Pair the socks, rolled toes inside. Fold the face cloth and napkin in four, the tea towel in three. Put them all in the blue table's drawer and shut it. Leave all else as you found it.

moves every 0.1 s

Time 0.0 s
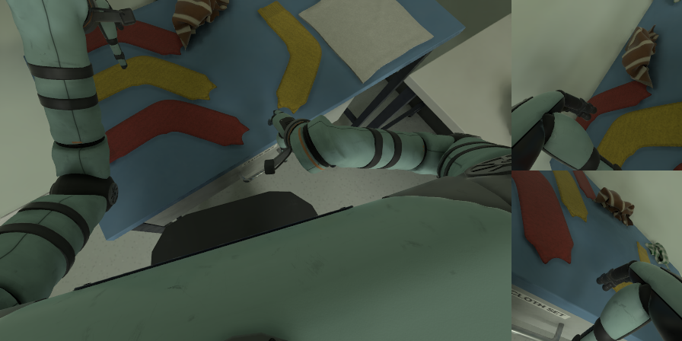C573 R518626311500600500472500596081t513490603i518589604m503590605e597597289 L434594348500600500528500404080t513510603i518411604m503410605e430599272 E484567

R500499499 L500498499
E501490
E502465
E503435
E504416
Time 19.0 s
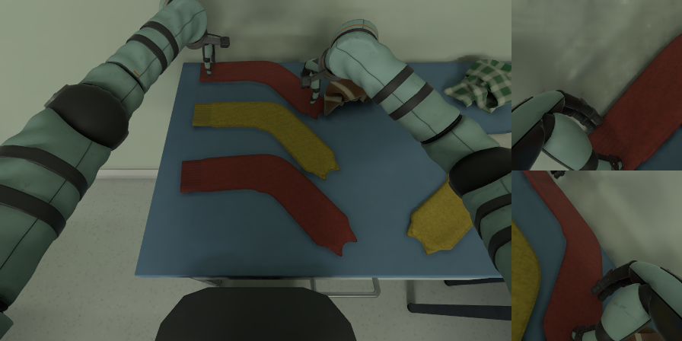C561 R534604368500600500480501598045t513511604i518568606m503569605e588575291 L468606398500600499500499400044t513489605i518432605m504432605e444557304 E500548

hold
R499498499 L499498497
L499498497
hold
hold
hold
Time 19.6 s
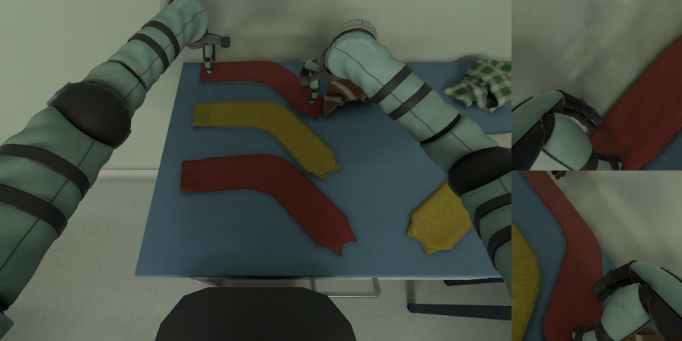C561 R534604368500600500480500598045t513511604i518568606m503569605e588575291 L468606398500600500500500400044t513489605i518432605m504432605e445557304 E500548

L499497495
R501498498 L500497494
hold
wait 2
R499499499 L499498497
R499501499 L499499497
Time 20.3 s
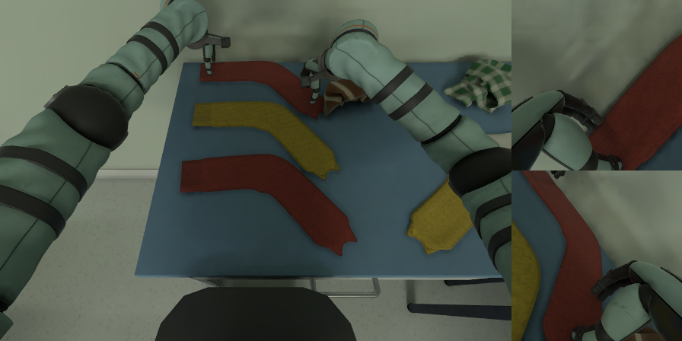C561 R534604368500600500480500598045t513511604i518568606m503569605e588575291 L468606398500600500500500400044t513489605i518432605m504432605e444558304 E500548

R500502499 L499501497
R500503499 L499502497
R500504499 L499502496
R500504498 L500502496
R499504498 L500503497
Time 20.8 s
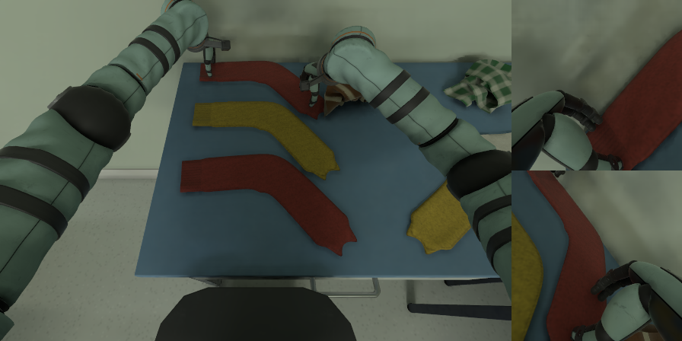C561 R535607368500600500480500598045t513511604i518568606m503569605e588576290 L468607398500600500500500400044t513489605i518432605m504432605e445558303 E500548

R499504499 L500502497
R500503499 L499501496
R500501499
L499499496
hold
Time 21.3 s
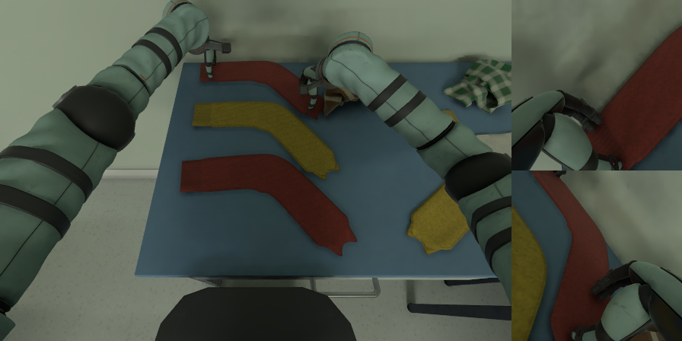C561 R534609368500600500480500598045t513511604i518568606m503569605e588577290 L468609398500600500500500400044t513489605i518432605m503432605e446558303 E500548

hold
hold
R500500499 L499499496
R500502499 L499501496
hold
hold
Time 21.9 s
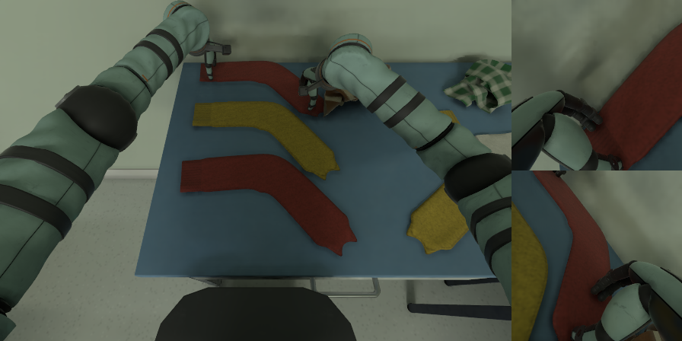C561 R534610368500600500480500598044t513511604i518568606m503568605e588577290 L468610398500600500500500400044t513489605i518432605m504432605e447558303 E500548

L499498496
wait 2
R500500498 L500499496
R500501498m500499500 L500500496
R500501499m500499500
Rt500499500i500500499 L499499496
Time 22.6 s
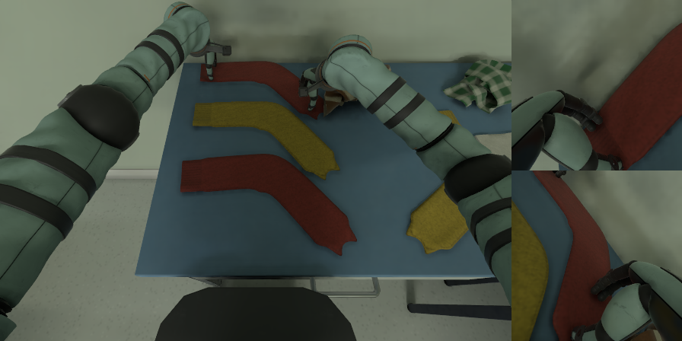C561 R535610368500600500480500598045t513511604i518568606m503569605e588578290 L468611398500600500500500400044t513489605i518432605m503432605e448557304 E500548

Lm500499501
hold
Rt500503500i500497500m500497500 Lt500496500i500503500m500502501
Rt500505500i500495501m500495500 Lt500494500i500505500m500505500
Li500505500m500505500
Rt500505500i500495500m500495500 Lt500496500i500505500m500505500
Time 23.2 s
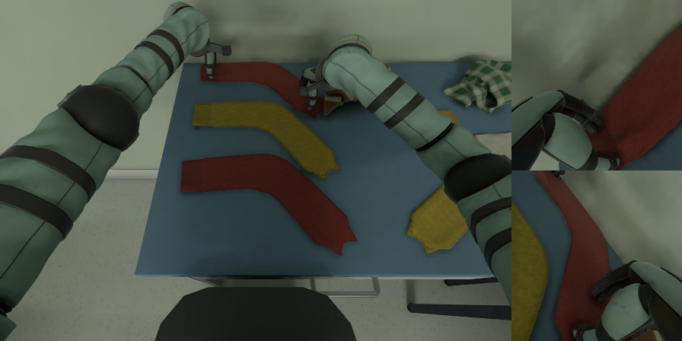C561 R534610369500600500480500598038t513514604i518565605m504565605e588578290 L468611398500600500500500400036t513485605i518436605m504436605e448557304 E500548

Rt500504500i500495500m500495500 Lt500496500i500505500m500505500
Rt500504500i500495500 Lt500495500i500505500m500505500
Rt500504500i500495500m500496500 Li500505500m500505500
Rt500504500i500495500m500496500 Lt500495500i500505500m500505500
Rt500504500i500495500m500496500 Lt500495500i500505500m500505500
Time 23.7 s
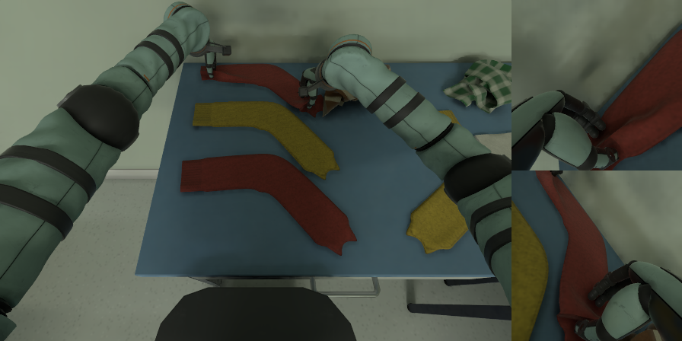C561 R534610369500600500480500598027t513518605i518557605m504558605e588578290 L468610398500600500500500400023t513479605i518444605m504444605e448557304 E500548

Rt500505500i500495500m500496500 Lt500495500i500505500m500505500
Rt500505500i500495500m500496500 Lt500495500i500505500m500505500
Rt500505500i500495500m500496500 Lt499494500i500505500m500505500
Rt500505500i500495500m500496500 Lt499494500i500505500m500505500
Rt500505500i500494500m500496500 Lt500494499i500505500m500505500
